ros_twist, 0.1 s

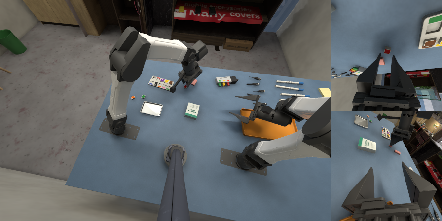R 272 -211 910, 34 87 -35, 78 -6 62, 75. L 397 29 832, 31 -21 -93, 58 82 1, 30. Camera -98 17 1426, 45 12 -88, 26 -97 0

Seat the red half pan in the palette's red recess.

right_twist: {linear: {x: 0.000, y: 0.000, z: 0.000}, angular: {x: 0.00, y: 0.00, z: 0.00}}
right_gripper: {position: 0.075}
left_twist: {linear: {x: -0.001, y: 0.003, z: -0.036}, angular: {x: 0.00, y: -0.02, z: 0.03}}
left_gripper: {position: 0.030}
